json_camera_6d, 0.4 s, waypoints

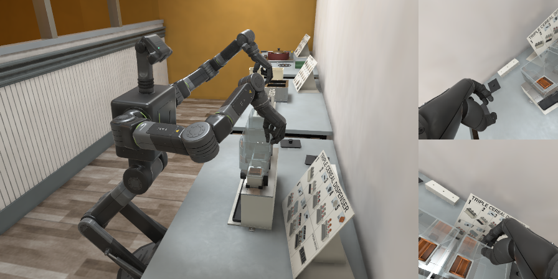R 229 1 1180, -10 89 45, 94 23 -24, 0, tips 15 37 125, 25 52 126, 7 53 125, -10 43 55, -22 42 51. L 256 -284 1577, -8 91 41, -96 -18 22, 23, tips 15 -27 124, 24 -66 125, 6 -66 125, -10 -40 66, -22 -39 60. Base. Camera 831, -4 -92 -40
{"right": {"position": [0.229, 0.001, 1.180], "rotation": [0.318, -0.404, 0.858, 0.943, 0.229, -0.241], "gripper": 0.000, "thumb": [0.015, 0.037, 0.125], "index": [0.025, 0.052, 0.126], "middle": [0.007, 0.053, 0.125], "ring": [-0.010, 0.043, 0.055], "little": [-0.022, 0.042, 0.051]}, "left": {"position": [0.256, -0.284, 1.577], "rotation": [-0.276, 0.376, -0.884, -0.958, -0.184, 0.221], "gripper": 0.023, "thumb": [0.015, -0.027, 0.124], "index": [0.024, -0.066, 0.125], "middle": [0.006, -0.066, 0.125], "ring": [-0.010, -0.040, 0.066], "little": [-0.022, -0.039, 0.060]}, "base": [0.000, 0.000, 0.000]}

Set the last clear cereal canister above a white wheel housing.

{"right": {"position": [0.229, 0.002, 1.180], "rotation": [0.309, -0.396, 0.864, 0.945, 0.233, -0.231], "gripper": 0.013, "thumb": [0.015, 0.030, 0.124], "index": [0.024, 0.062, 0.125], "middle": [0.007, 0.064, 0.125], "ring": [-0.010, 0.041, 0.059], "little": [-0.021, 0.040, 0.054]}, "left": {"position": [0.256, -0.284, 1.577], "rotation": [-0.272, 0.377, -0.885, -0.959, -0.186, 0.216], "gripper": 0.024, "thumb": [0.016, -0.027, 0.124], "index": [0.024, -0.066, 0.125], "middle": [0.006, -0.066, 0.125], "ring": [-0.010, -0.041, 0.066], "little": [-0.021, -0.039, 0.060]}, "base": [0.000, -0.001, 0.000]}
